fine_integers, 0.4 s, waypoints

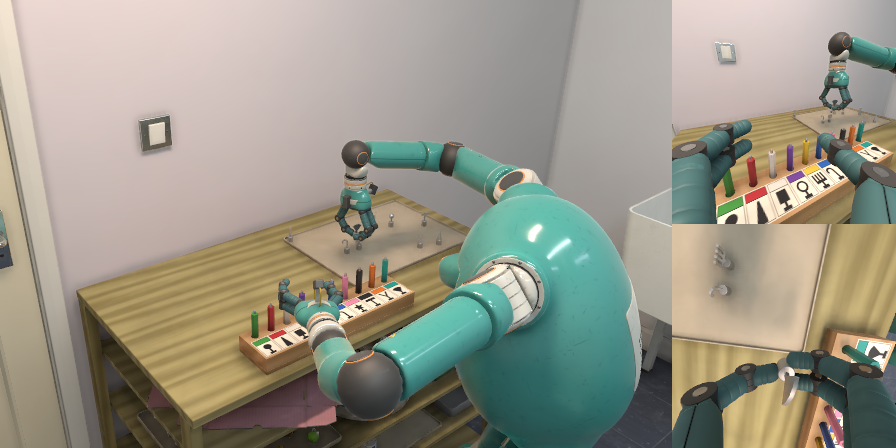R 463 -283 125, -4 0 -100, -94 33 3, 6, tips 0 -13 129, 12 11 130, -12 10 130. L 447 110 196, 54 -84 -5, -84 -54 -6, 73, tips 0 47 146, 12 -43 147, -12 -43 147. Base. Camera -15 1279 977, 29 -85 -45, -94 -34 3
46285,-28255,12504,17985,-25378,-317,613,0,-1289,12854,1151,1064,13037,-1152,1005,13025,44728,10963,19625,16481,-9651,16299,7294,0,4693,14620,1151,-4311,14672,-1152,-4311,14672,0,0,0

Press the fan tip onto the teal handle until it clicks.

38166,-22346,12716,20251,-23262,-1016,0,0,-896,12675,1152,583,12818,-1151,654,12861,40086,-833,19185,14828,-11025,14840,7941,0,4869,14520,1152,-4789,14653,-1151,-4789,14653,60,21,1
